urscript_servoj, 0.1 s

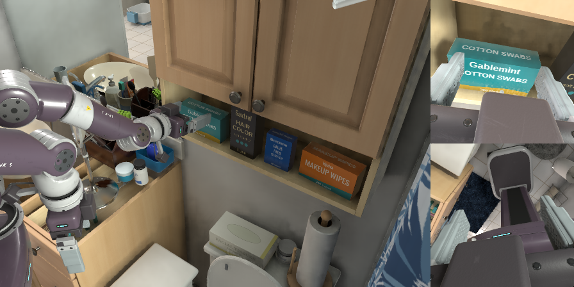R joints -48 12 -7 122 -1 54 49, 284 36 94, 0 0 -100, 0 -100 0, 94. L joints 18 -15 84 65 -136 39 150, 550 436 105, 70 68 -22, 70 -71 0, 94. Torso joints 872. Camera 458 -473 703, 14 78 -61, 99 -17 1
servoj([-0.8457, 0.2019, -0.1295, 2.1316, -0.0111, 0.9364, 0.8523]) # right
rq_move(0) # right
servoj([0.3182, -0.2593, 1.4658, 1.1300, -2.3785, 0.6723, 2.6230]) # left
rq_move(0) # left
set_torso([0.872])

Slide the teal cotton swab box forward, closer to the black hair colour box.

servoj([-0.8464, 0.1999, -0.1239, 2.1271, -0.0119, 0.9358, 0.8535]) # right
servoj([0.2677, -0.2937, 1.4031, 1.2720, -2.3345, 0.7139, 2.6203]) # left
